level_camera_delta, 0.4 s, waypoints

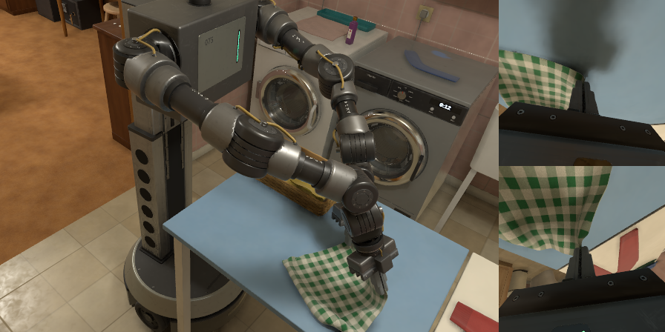R 385 805 580, 41 88 -24, 80 -22 55, 2. L 361 860 773, 8 97 -23, 94 0 34, 2. Base. Camera 903, 5 62 78, 100 -9 0

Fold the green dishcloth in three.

R494482500503506501501 L499459502500505499498
